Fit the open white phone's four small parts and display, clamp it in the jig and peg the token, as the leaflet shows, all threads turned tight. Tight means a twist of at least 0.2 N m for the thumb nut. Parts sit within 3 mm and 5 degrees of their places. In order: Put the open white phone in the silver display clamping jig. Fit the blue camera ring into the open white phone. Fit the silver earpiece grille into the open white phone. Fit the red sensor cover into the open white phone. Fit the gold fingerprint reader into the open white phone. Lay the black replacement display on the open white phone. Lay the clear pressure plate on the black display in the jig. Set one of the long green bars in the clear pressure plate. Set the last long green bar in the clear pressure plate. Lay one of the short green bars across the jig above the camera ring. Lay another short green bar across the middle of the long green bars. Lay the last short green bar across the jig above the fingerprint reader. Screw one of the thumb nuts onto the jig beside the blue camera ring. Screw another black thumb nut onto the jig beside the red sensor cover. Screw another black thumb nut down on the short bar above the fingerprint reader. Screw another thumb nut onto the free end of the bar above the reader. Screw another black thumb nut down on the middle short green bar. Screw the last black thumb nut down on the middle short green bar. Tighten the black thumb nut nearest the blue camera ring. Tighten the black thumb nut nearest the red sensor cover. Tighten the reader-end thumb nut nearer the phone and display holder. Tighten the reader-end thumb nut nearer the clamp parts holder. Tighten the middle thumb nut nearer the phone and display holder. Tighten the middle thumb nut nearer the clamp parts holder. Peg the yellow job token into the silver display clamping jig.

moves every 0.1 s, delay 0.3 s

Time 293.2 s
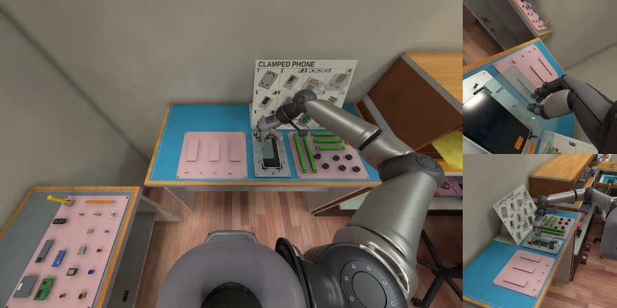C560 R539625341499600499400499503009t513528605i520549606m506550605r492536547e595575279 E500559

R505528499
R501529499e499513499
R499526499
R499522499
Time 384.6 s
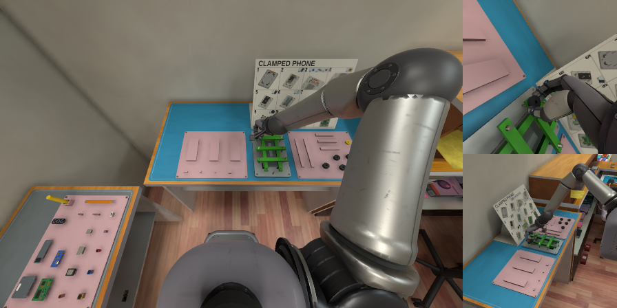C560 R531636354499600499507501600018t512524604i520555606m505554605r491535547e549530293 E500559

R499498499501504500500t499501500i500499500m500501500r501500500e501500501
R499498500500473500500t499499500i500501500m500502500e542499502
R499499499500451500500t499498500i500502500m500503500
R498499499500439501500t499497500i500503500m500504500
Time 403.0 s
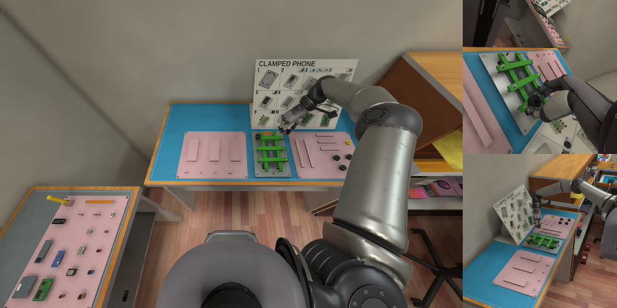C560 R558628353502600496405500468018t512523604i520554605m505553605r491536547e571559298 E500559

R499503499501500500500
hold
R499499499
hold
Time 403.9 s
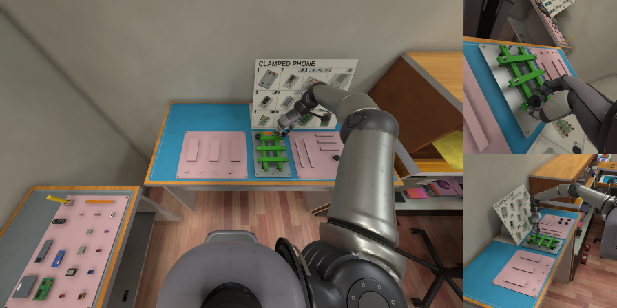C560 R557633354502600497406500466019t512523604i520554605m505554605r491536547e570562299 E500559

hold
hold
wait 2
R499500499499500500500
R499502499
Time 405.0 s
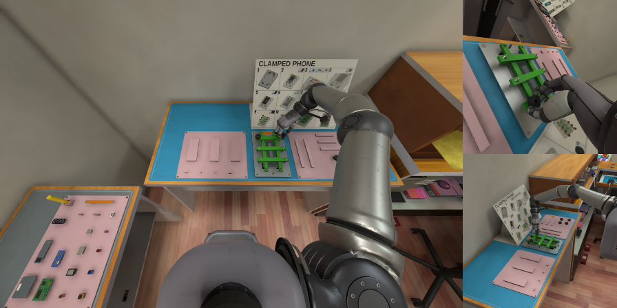C560 R557635354502600496406500466019t512523604i520554605m505554605r491536547e569564299 E500559

hold
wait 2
R500499499501522499500t502511497i499493498
R500499499501545498500t502512497i499492498
R500499499501564498500t502514497i498491498m500496499
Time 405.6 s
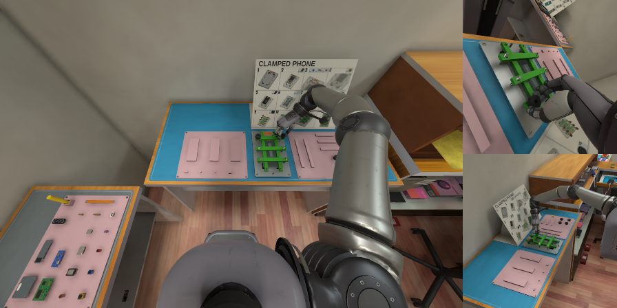C560 R557636354502600496406500466019t512523604i520554605m505554605r491536547e569564300 E500559

R499499499501571498500t502513497
R498499499501573498500t502514496i498490497m500495498e517453470
R498499499502573497500t503516495m500494498
R498499499502573497500t503518495i499490497
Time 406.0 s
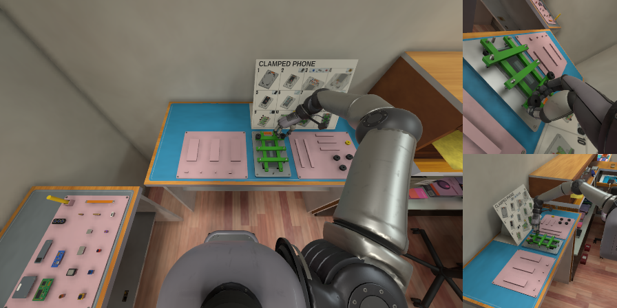C560 R558636355502600496401502513018t512523604i520554605m505554605r491536547e579553292 E500559

R498499499501573497500
R499499499501573497500t504518495
R499499499501572496500
R499499499501563496500t506518494
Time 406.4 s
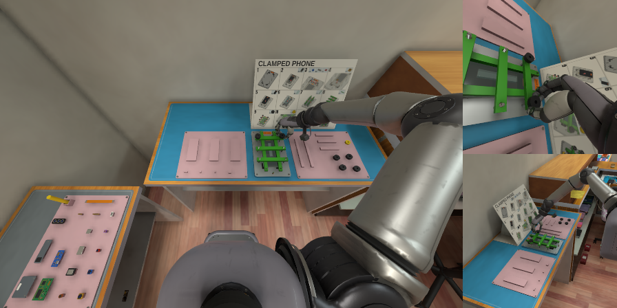C559 R557636355501600496441504581018t511522604i520552605m506553605r491536547e576538286 E500559

R499499499501553496500e416488517
R499500498501544497500
R499500498501536498500t503511497i499494498m500497498
R500499498503524499500t499501500i500498500m500499500
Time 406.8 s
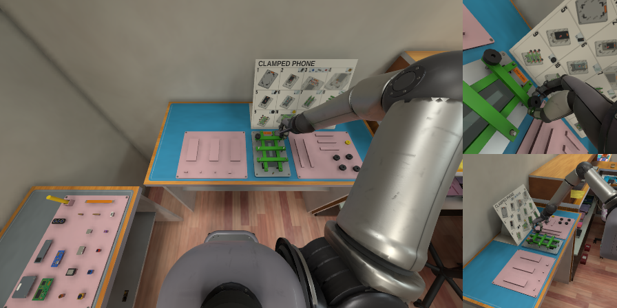C560 R558636354501600495514505599018t511523604i520553605m506553605r491536547e553529291 E500559

R499498498504506501500t498498500i499500500m500501500
R499498499504482502500t499497500i500502500m500502500
R499498499503462502500t499496500i500503500m500503500
R499498500502446501500t500496500i500505500m500505500r500499501
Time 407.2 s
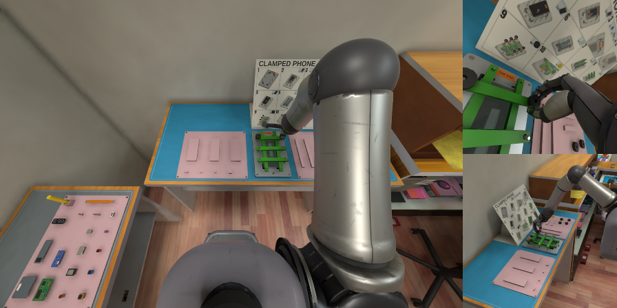C560 R558636354501600497550502586020t511522604i521554606m506555605r491536547e538530293 E500559

R497497501502436501500t501497500i499505499r500499504
R497498501501431500500t502499500i499503499r500498505
R499498500501428500500r500499505
R502499499501428499500r500499504e550544489
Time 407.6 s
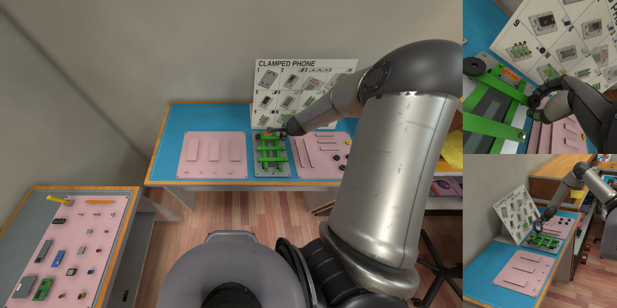C560 R557636354500600499512501599028t510518604i521559606m506559605r491535548e565531288 E500559

R503499499501428499500r500500503
R503499499501428500500
R501499499500428500500t500501500m499498500r500500501
R501499498500428501500t500505500i500496500m499494500
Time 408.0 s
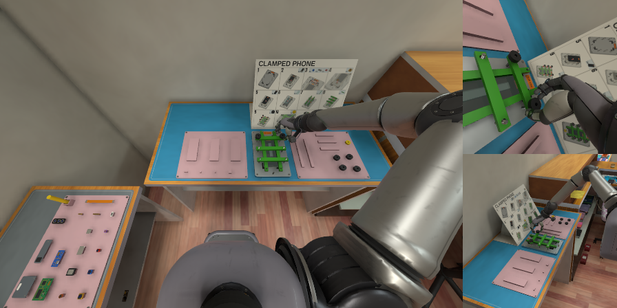C560 R557635354500600499438501578031t512518604i520561605m506561605r491534554e584544284 E500559

R500499498500429501500
R499499498499444501500t500504500i500496500m500494499
R498499498499466501500t500504500i500496500m500499499
Rt500499500i500496500
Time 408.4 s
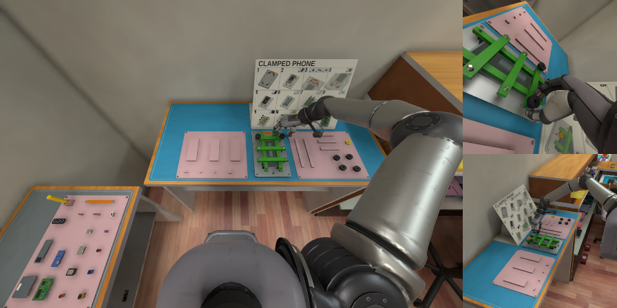C560 R558635354501600501400501509025t512520604i520559605m505557606r491534555e580558292 E500559

Ri500496500
Rt501505499i500499500m500497500
Rt501512498i499497499m500494499r500500498
R499499499500507499500t501509498i499498499m500496499
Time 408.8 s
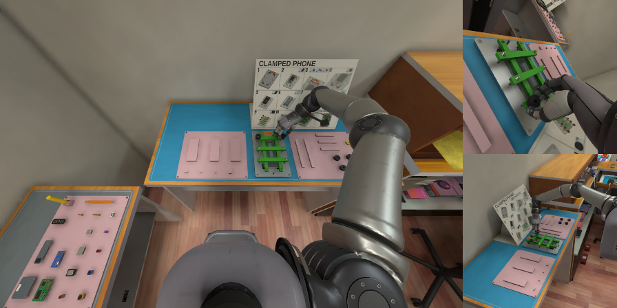C560 R558635354499600500405499470022t512521605i520556605m505555605r491534555e574563296 E500559

R499499499500527499500t501509498i499496499m500496498r500500497
R500499499500548499500t501510497m500495498
R499498499501563500500t501511497i500495499r500500498
R499498499501569501500t501512497i500494498m500493498r500500498e528462466
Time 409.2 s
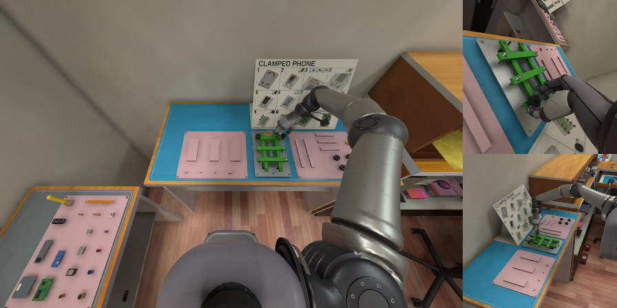C560 R558635354500600500404500473019t512523604i519555605m505554605r491534553e576562295 E500559

R498498499501571501500t501513497i499493498r500500498
R498499499500572501500t502515496i499492498m500492497r500500498
R498499499500573500500t502517495m500492497r500501498
R498499499500573500500r500501498
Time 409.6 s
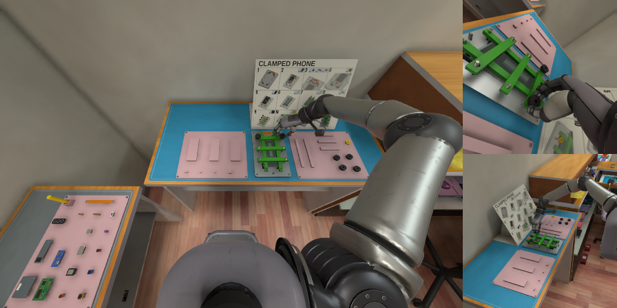C560 R557636354501600500408501539019t512524604i520555605m505554605r491534551e585550285 E500559

R499498499501572500500i499494498
R500498499501570499500t505517495r500501499e422465522
R500499499501566499500
R500499498500561498500m499492497r500501499
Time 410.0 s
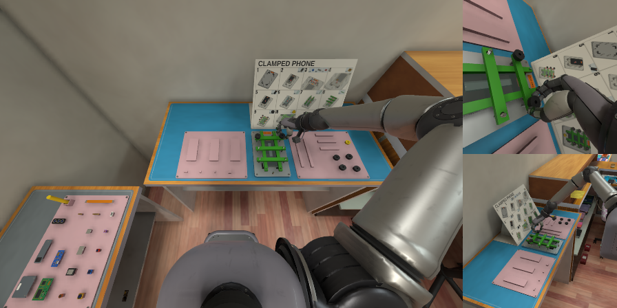C560 R557636354499600499474501597018t510523604i520553605m506554605r491535548e575535285 E500559

R499499499500536498500t501508498i499497499m500496499
R498499500500500499500t498499500i500499500m500501500r500499500
R499499500501467500500t497498500i500501500m500502500r500499501
R499499500501445501500t498497500i500502500m500503500
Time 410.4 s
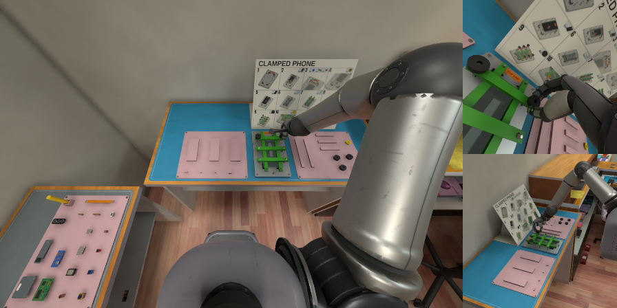C560 R558636354499600499536501593018t513524604i520555605m505554605r491536547e546529292 E500559

R499499500501434501500t499496500i500503500m500503500
R498498500501430500500t501496500i500504500m500505500r500500502
R499498499501429499500i500503500r500499504e565543481
R501498499501428499500t502499500m500502500r500499505
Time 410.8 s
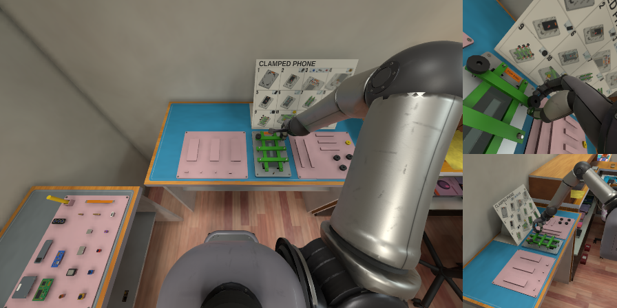C560 R557636354499600499504501600023t510521604i520557605m505557605r491535548e568532288 E500559

R503499499501428500500r500499505
R503499499500428500500
R502499499500429500500t501506500i500495500m500495500r500500502
R500499498500428500500t501505500
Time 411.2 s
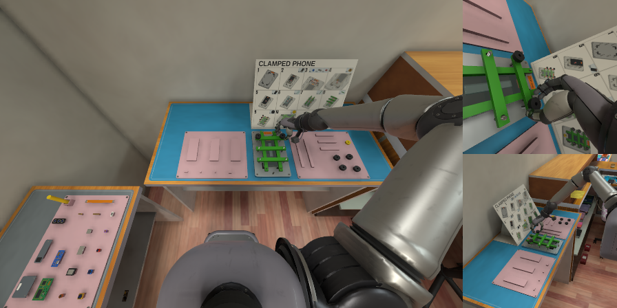C560 R557635354501600500431501573030t512518604i520560605m505561605r492534552e585546284 E500559

R499499498499433501500t500505500i500495500m500495500
R498499498499453501500t500504500i500499500m500495500
R499499498499474501500t500499500m500499500
Rt500506498i499496499m500497498
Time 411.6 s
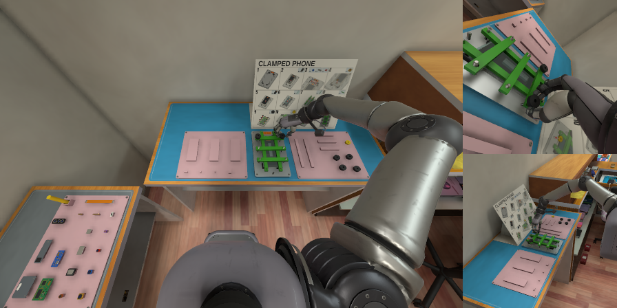C560 R558635354501600501400501501022t513522604i520558606m505557605r491533555e579560293 E500559

Rt500514496i499493498m500495497r500500498
Rt500512497
Rt500512497m500494498r500500497
R499498499500514500500
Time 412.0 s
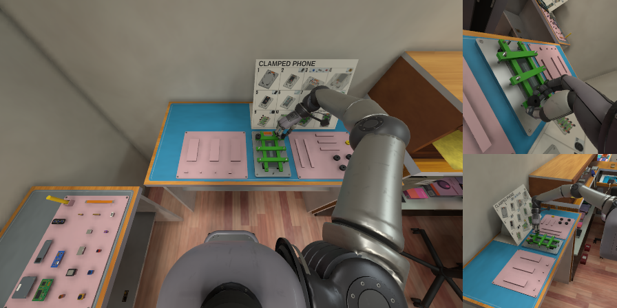C560 R558636354500600500405500469020t513523604i520556605m505555605r491534555e575564296 E500559

R499498499500536500500r500500498
R499498499501556500500r500500498
R499498499501567500500e534462464
R499498499501571501500t501513496i499494498m499492497r500500498
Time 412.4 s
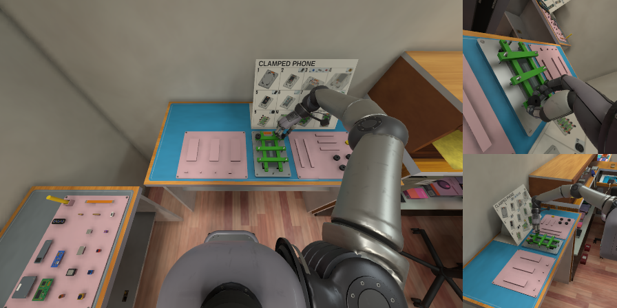C560 R558636354500600500403500476019t513524604i520555605m506555605r492534552e578562294 E500559

R498498499500572501500t501515495i499493498r500501498
R498498500500572501500t502516495m499491497r500501498
R498498500500572500500m500492497r500501498
R499498500501572500500
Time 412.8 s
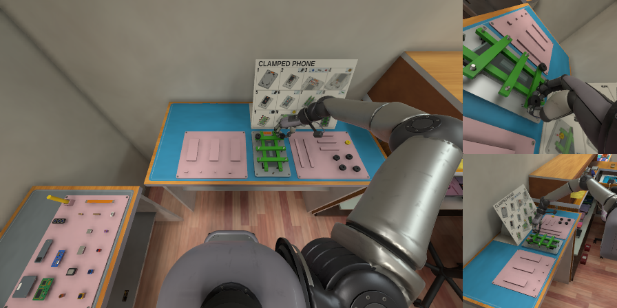C559 R557636354500600500416501555018t512524604i520554605m505555605r491534549e586549284 E500559

R500498500501573499500r500501499
R501498500501569499500e411467524
R501498499501563498500
R501499499500554498500t503513496i499495499m500493498
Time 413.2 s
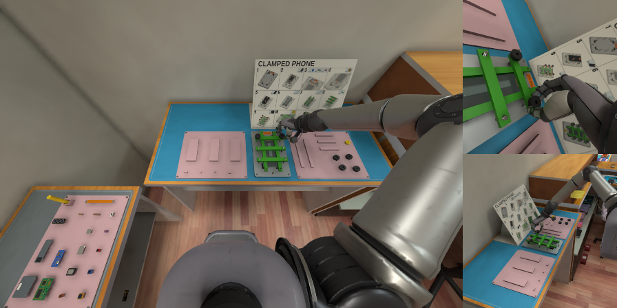C560 R557636354499600499481501598018t511524604i520554605m505555605r491535547e572534286 E500559

R500499499500525498500t501505499i499498500m500497499
R500498500501492499500t499499500i500500499m500501500
R500498500501463500500t498498500i500501500m500502500
R500499500501445501500t499497500i500503500m500503500
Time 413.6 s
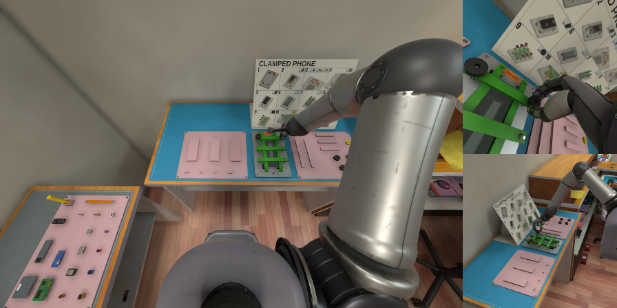C560 R558636354500600499541501591019t513524604i521555605m506555605r491536547e544529292 E500559

R498498500501435501500t499497500i500503500m500504500
R497498500501429500500i500503500
R499498500501427500500t500498500r500499502e570548479
R502499499501427499500t501498500r500499504
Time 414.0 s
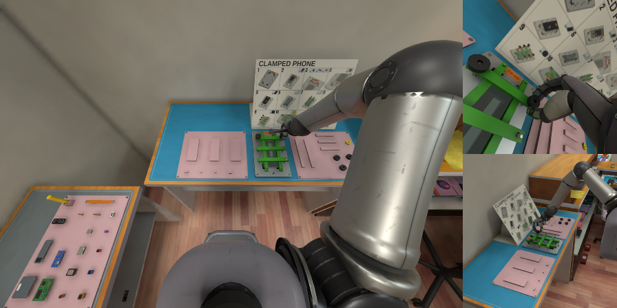C560 R557636354500600499503501600024t511521604i521557605m506558605r491536547e567532288 E500559

R504499499501427500500t501499500r500499505
R503499499501427500500
R503499499500428500500t501506500i499496500m500495500r500499505
R501499498500429501500
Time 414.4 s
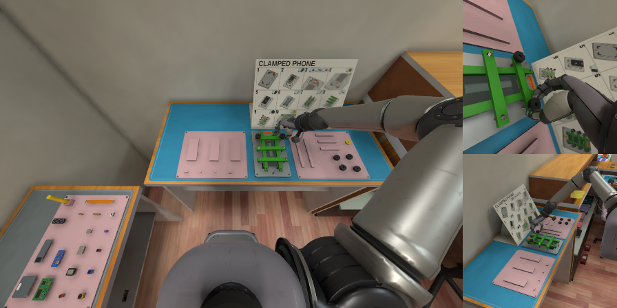C559 R556635354500600499430501572029t512518605i521559605m506560605r492534550e586547284 E500559

R499499498500435501500i500496500m500495500
R498499498499455501500t500504500i500501500m500494500
R499499497499476501500t500501500i500499500m500499500
Rt500508498i499495499m500497498r500501499
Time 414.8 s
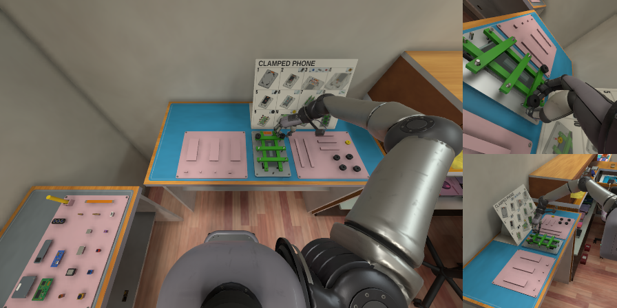C560 R558635354501600500400501499022t513523605i520557605m506556606r492533555e580560293 E500559

Rt501514495i499492498m500495497r500500497
R499499498t502517495i499492498m500493497
Rt502516495m499492497r500500498
R499498498500516499500r500500498
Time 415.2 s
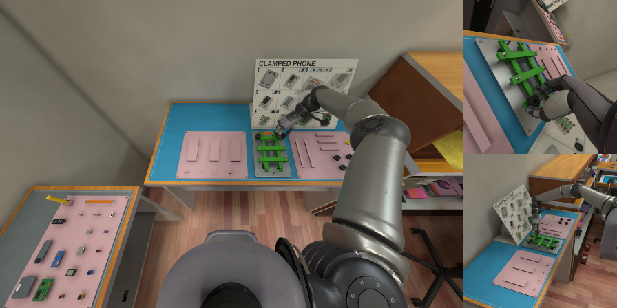C560 R558635354499600500405499470020t512524605i520556605m505555605r492534555e575564296 E500559

R499498498501538499500m500493497r500500498
R499498499501558499500r500500498
R499498498501568500500
R499498499500572501500t504515495r500500498
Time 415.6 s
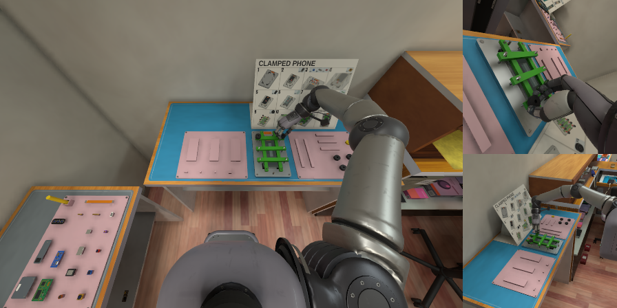C560 R558635354500600500403500477018t512525604i520556605m505554605r492534552e578561294 E500559

R498498499500573501500
R497498499500573501500
R497498499501572501500r500501498
R498498499501572500500
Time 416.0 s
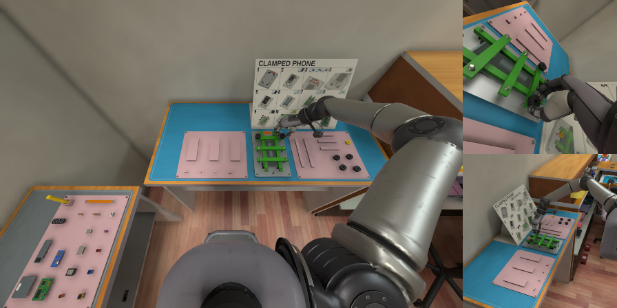C560 R558635354501600500412501548018t512525604i520556605m505554605r492534550e587550283 E500559

R499498499501572500500e418455523
R500498499501569499500t506517495r500501499
R501498498500563498500e395481523
R500498498500553498500t505513497i499496499m500495499
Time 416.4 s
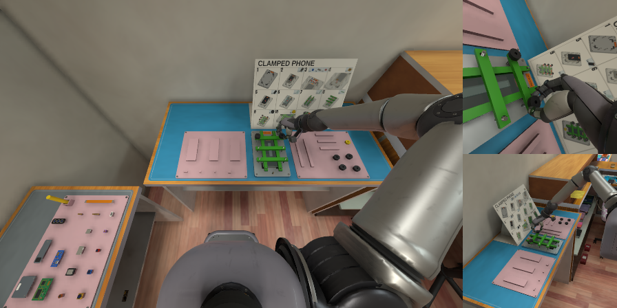C559 R556636354499600499473501596018t510524604i520554605m505554605r492535548e571534287 E500559

R500498499501522499500t501504499i500498499m500498499
R499498500501489499500t498498500i500499500m500501500r500499501
R499499500501461500500t498497500i500501500m500502500
R499498500500443500500t499496500i500502500m500503500
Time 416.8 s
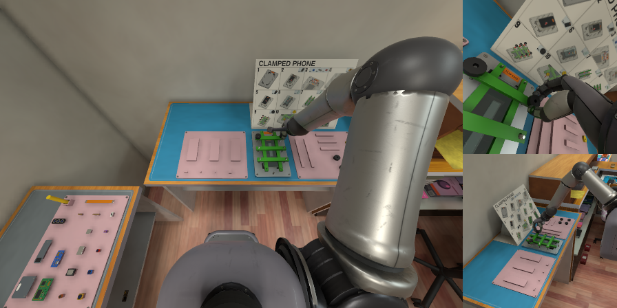C560 R558635354500600499541501591019t512524604i520556605m506555605r492535547e543529292 E500559

R498498500501434501500t499496500i500503500m500503500
R498498500501430500500
R500499499501429500500t500498500m500502500r500500502
R503499499501428499500t501499500e549554489
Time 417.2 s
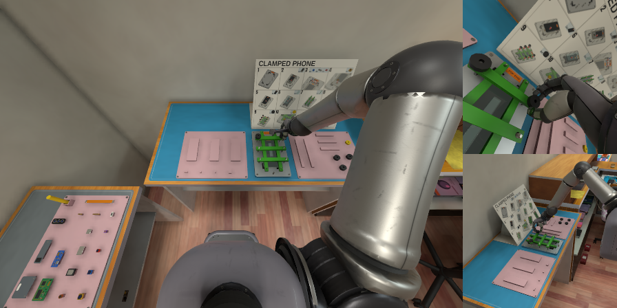C560 R557636354500600499500501600024t510521604i520558605m505558605r492534548e568532287 E500559

R504499499501428500500t501500500
R504499499501428500500
R502499499500429501500t502505500i500495500m500495500r500499506
R500499499500428501500
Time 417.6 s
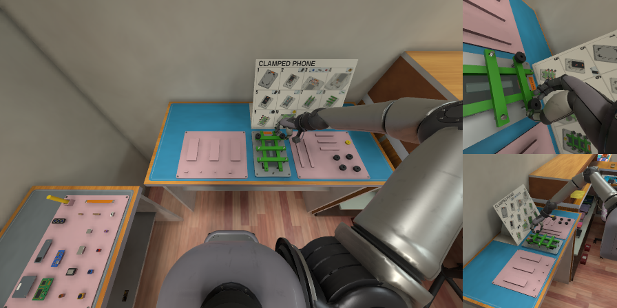C559 R557636354501600499422501562029t511518604i520560605m505560605r492534550e587549283 E500559

R498499498499436501500i499494500m500495500
R498499498499457501500t501504500i499500500m500501500
Rt500502499i499498499m500499499
Rt501508498i499495498m500496498r500501498
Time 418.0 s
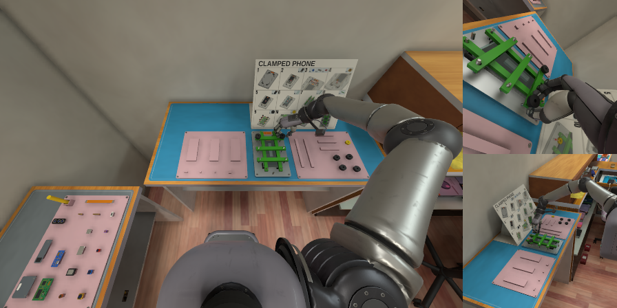C560 R558636355501600500400501497022t512522604i521557606m505556605r492533555e580562293 E500559

R499498498500498500500t501514496i499491498m500493498r500500497
Rt501511497i500493498m500494498
Rr500500498
R499499498500501500500r500500498
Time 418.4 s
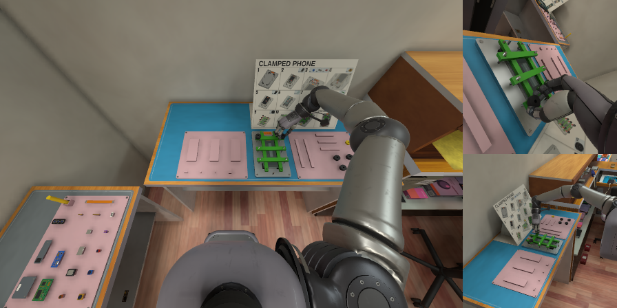C560 R558636354500600500405500470020t512523604i520556605m505555605r492534555e576565296 E500559

R500499498501518500500m499496499r500500498
R500498498501540499500i499495499r500500498
R500498498501559499500
R499498499500568500500t502511497i499494499m500495498r500500498
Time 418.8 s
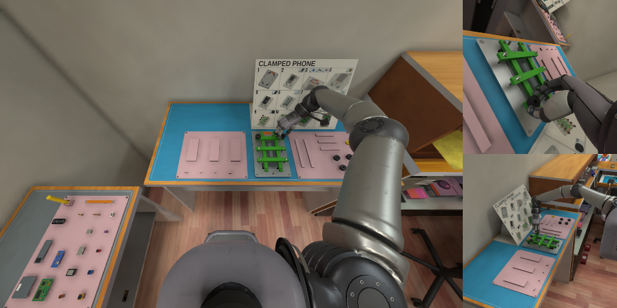C560 R558636354500600500402500478018t512524604i521555605m505554605r492534551e577564295 E500559

R498498499500571501500t502513496i499492498m500493497r500501498
R497498499500572501500t502514496i498491498
R497498499501572501500r500501498
R498498499501572501500t503515496
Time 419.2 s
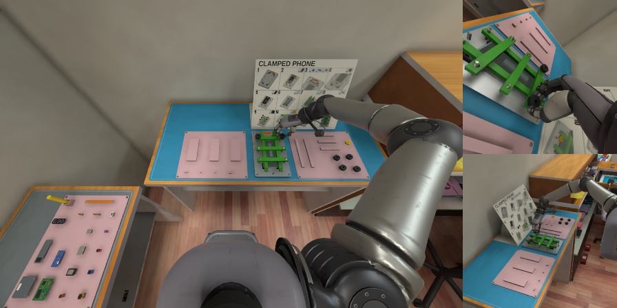C560 R557636354501600499413501549018t511524604i521555605m505554605r492534549e587554285 E500559

R499498499501573500500t504516495i499494498r500501499
R500498499501573499500e410453526
R501498499501569498500
R501499499500564498500
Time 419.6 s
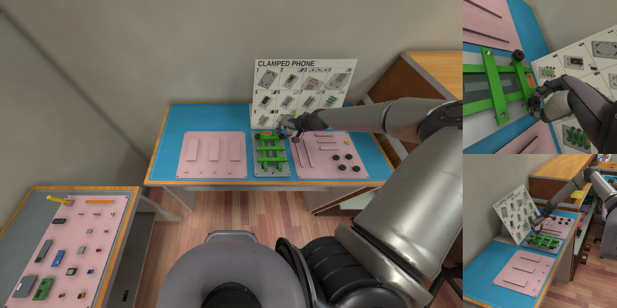C559 R556636354499600499466501594018t509523604i519553605m505554604r492535547e577537285 E500559

R501499499500549498500t504510498i499495499m500496499
R500498499501516499500t499502500i500498500m500499500
R499498500501483500500t498498500i499500500m500501500
R500499500501456501500t498497500i500501500m500502500
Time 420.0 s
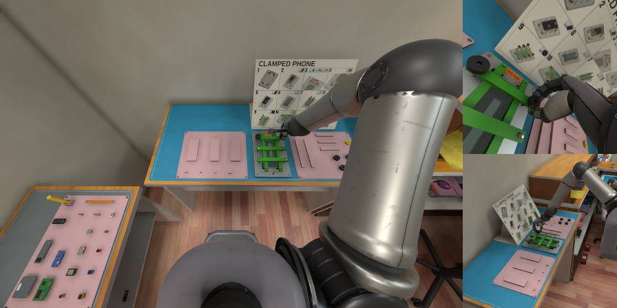C560 R558636354500600499536501593018t512524604i520555605m505554605r491536547e546529292 E500559

R499499500501441501500t499496500i500503500m500503500
R498498500501433500500t499496500m500504500
R497498500501429500500t500498500
R500498500501428499500t501499500i500502500r500499503
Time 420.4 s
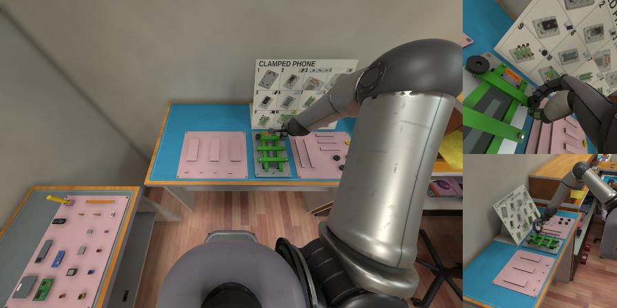C560 R557636354499600499506501600024t510521604i520558606m505557605r491536547e562531289 E500559

R504498499501428499500t502499500r500499504e548558489
R506498499501428500500r500499504e522553504
R504499499501428500500
R501499499500428501500t502505500i500493499m501496500r500499505
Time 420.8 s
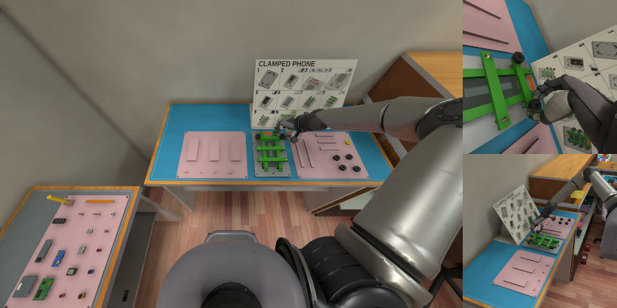C559 R556636354500600499433501574029t511518604i520560606m505560605r492535549e586546283 E500559

R499499499500428501500
R498499498500440502500i500494499m500496500
R498499498500462501500t500503500i500500499m499500500
R499499498500482501500t500502500i499498500m500499500
